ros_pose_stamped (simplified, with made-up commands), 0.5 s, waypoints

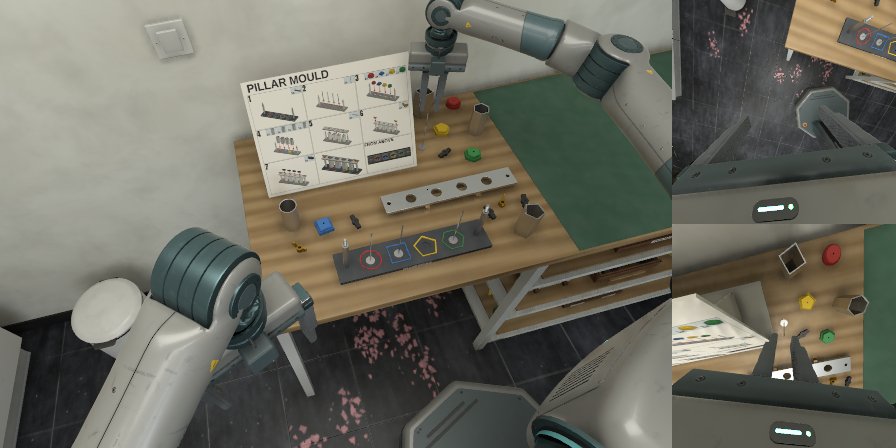R 753 -328 158, 0 0 -100, -71 -71 0, 25. L 402 359 330, 0 0 -100, 0 -100 0, 128. Base. Camera 206 358 897, 46 -31 -83, -61 -79 -5
right_pose: {position: {x: 0.7526, y: -0.3283, z: 0.1577}, orientation: {x: 0.923, y: -0.384, z: 0.000, w: 0.002}}
right_gripper: {position: 0.0245}
left_pose: {position: {x: 0.4021, y: 0.3587, z: 0.3297}, orientation: {x: -1.000, y: -0.001, z: 0.001, w: 0.000}}
left_gripper: {position: 0.1280}
base: {forward: 0.0000, left: 0.0000, turn_left: 0.000}

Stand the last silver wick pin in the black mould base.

right_pose: {position: {x: 0.7530, y: -0.3277, z: 0.1226}, orientation: {x: 0.923, y: -0.384, z: 0.000, w: 0.002}}
left_pose: {position: {x: 0.4022, y: 0.3586, z: 0.3297}, orientation: {x: -1.000, y: -0.001, z: 0.002, w: 0.000}}
base: {forward: 0.0000, left: 0.0001, turn_left: 0.000}
